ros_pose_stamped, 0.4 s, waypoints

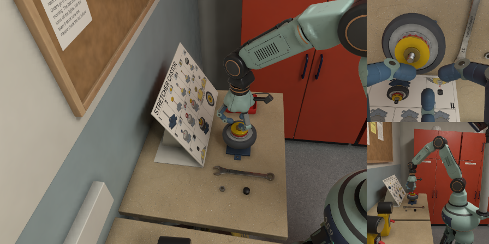R 296 -344 156, 1 -1 -100, 74 68 0, 30, tips 0 -24 130, 19 11 130, -20 11 130. Base. Camera 499 322 886, -2 -70 -71, -98 14 -11
pose: {position: {x: 0.2958, y: -0.3444, z: 0.1565}, orientation: {x: 0.402, y: 0.916, z: -0.004, w: 0.005}}
gripper: {position: 0.0301}
thumb: {thumb_x: 0.0000, thumb_y: -0.0243, thumb_z: 0.1304}
index: {index_x: 0.0194, index_y: 0.0113, index_z: 0.1304}
middle: {middle_x: -0.0195, middle_y: 0.0113, middle_z: 0.1303}
base: {forward: 0.0000, left: 0.0000, turn_left: 0.000}

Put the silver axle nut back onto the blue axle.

pose: {position: {x: 0.3395, y: -0.2736, z: 0.1111}, orientation: {x: 0.053, y: 0.999, z: -0.004, w: 0.002}}
gripper: {position: 0.0272}
thumb: {thumb_x: 0.0000, thumb_y: -0.0231, thumb_z: 0.1329}
index: {index_x: 0.0204, index_y: 0.0116, index_z: 0.1328}
middle: {middle_x: -0.0198, middle_y: 0.0115, middle_z: 0.1329}
base: {forward: -0.0001, left: -0.0001, turn_left: 0.000}
